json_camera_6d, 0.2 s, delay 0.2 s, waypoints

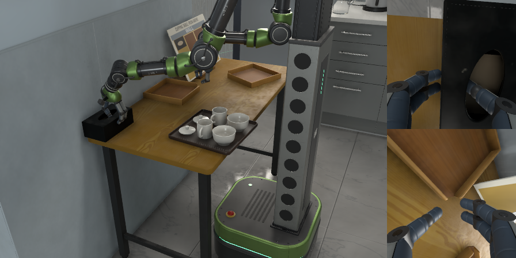R 39 -265 2035, -23 52 83, -41 -82 40, 28, tips 0 -23 145, 12 22 146, -12 22 147. L -334 -45 1693, 7 86 50, -87 -19 45, 30, tips 0 24 145, 12 -23 146, -12 -23 146. Base. Camera 826, -3 -88 -48
{"right": {"position": [0.039, -0.265, 2.035], "rotation": [-0.883, 0.247, -0.398, -0.409, -0.820, 0.401], "gripper": 0.028, "thumb": [0.000, -0.023, 0.145], "index": [0.012, 0.022, 0.146], "middle": [-0.012, 0.022, 0.147]}, "left": {"position": [-0.334, -0.045, 1.693], "rotation": [-0.483, 0.466, -0.742, -0.873, -0.188, 0.450], "gripper": 0.030, "thumb": [0.000, 0.024, 0.145], "index": [0.012, -0.023, 0.146], "middle": [-0.012, -0.023, 0.146]}, "base": [0.000, 0.000, 0.000]}

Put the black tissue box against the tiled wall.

{"right": {"position": [0.069, -0.280, 2.061], "rotation": [-0.990, 0.094, -0.109, -0.136, -0.861, 0.490], "gripper": 0.027, "thumb": [0.000, -0.023, 0.145], "index": [0.012, 0.022, 0.146], "middle": [-0.012, 0.022, 0.147]}, "left": {"position": [-0.335, -0.066, 1.670], "rotation": [-0.483, 0.466, -0.741, -0.873, -0.190, 0.449], "gripper": 0.053, "thumb": [0.000, 0.037, 0.145], "index": [0.012, -0.033, 0.146], "middle": [-0.012, -0.033, 0.146]}, "base": [0.000, 0.000, 0.000]}
